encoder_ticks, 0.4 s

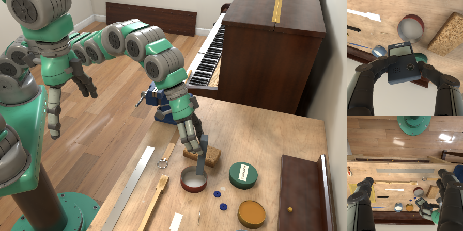R joints 30 -2 1 22 -3 32 -89, 352 -401 297, 0 0 -100, 51 86 0, 126, tips 0 -75 146, 12 74 147, -12 74 147. L joints -11 26 -21 -5 12 28 -62, 650 -440 139, 27 -50 -82, 53 79 -31, 46, tips 0 32 145, 12 -21 145, -12 -41 147. Camera 437 -926 682, 21 74 -64, 96 -28 0
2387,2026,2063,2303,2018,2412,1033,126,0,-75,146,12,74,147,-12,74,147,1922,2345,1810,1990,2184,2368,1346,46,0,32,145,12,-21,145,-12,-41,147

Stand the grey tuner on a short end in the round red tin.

2387,2026,2063,2303,2018,2412,1033,126,0,-75,146,12,74,147,-12,74,147,1887,2331,1804,2008,2118,2367,1092,30,0,17,142,12,-19,145,-12,-17,143
